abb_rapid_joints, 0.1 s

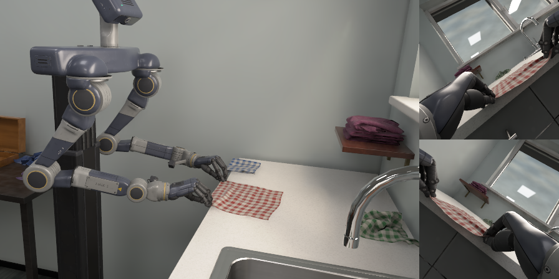R joints -12 -29 -7 105 -8 10 5, 417 -60 919, 72 26 -64, 60 21 77, 0, tips 17 45 124, 21 53 126, 7 51 126, -12 47 122, -28 49 109. L joints 16 -29 1 106 103 -38 -108, 418 157 921, 72 -26 -64, -60 22 -77, 0, tips 15 -45 125, 22 -54 127, 2 -48 126, -12 -43 120, -28 -49 109. Torso joints 646. Base. Camera 690 -1188 1442, -23 94 -25, 97 25 5
T_ROB_R: MoveAbsJ [-12.0,-28.7,-6.8,105.4,-7.8,10.3,4.7], vmax, fine, tool0;
T_ROB_R: g_MoveTo 0.0;
T_ROB_R: Set_thumb [16.7,44.9,123.9];
T_ROB_R: Set_index [21.4,53.2,126.5];
T_ROB_R: Set_middle [7.0,50.6,126.4];
T_ROB_R: Set_ring [-12.5,47.1,121.8];
T_ROB_R: Set_little [-27.8,49.1,109.4];
T_ROB_L: MoveAbsJ [15.7,-29.3,1.1,106.2,103.2,-37.7,-107.8], vmax, fine, tool0;
T_ROB_L: g_MoveTo 0.0;
T_ROB_L: Set_thumb [15.4,-44.5,125.2];
T_ROB_L: Set_index [21.9,-53.7,126.6];
T_ROB_L: Set_middle [1.8,-48.5,126.2];
T_ROB_L: Set_ring [-11.7,-43.4,119.6];
T_ROB_L: Set_little [-28.0,-48.8,109.1];
Set_torso [646.4];
Set_base [0.0,0.0,0.0];

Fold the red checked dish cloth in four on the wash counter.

T_ROB_R: MoveAbsJ [-12.1,-28.4,-6.8,105.2,-7.8,10.4,4.7], vmax, fine, tool0;
T_ROB_R: Set_thumb [20.7,81.4,101.4];
T_ROB_R: Set_index [18.7,27.6,113.9];
T_ROB_R: Set_middle [5.3,37.1,118.4];
T_ROB_R: Set_ring [-12.5,48.0,121.8];
T_ROB_R: Set_little [-27.7,49.0,109.4];
T_ROB_L: MoveAbsJ [15.6,-29.3,1.1,106.0,103.0,-37.5,-107.7], vmax, fine, tool0;
T_ROB_L: Set_thumb [19.7,-82.5,105.2];
T_ROB_L: Set_index [18.6,-29.0,115.2];
T_ROB_L: Set_middle [4.7,-37.2,120.3];
T_ROB_L: Set_ring [-11.7,-43.5,119.6];
T_ROB_L: Set_little [-27.9,-49.6,109.1];
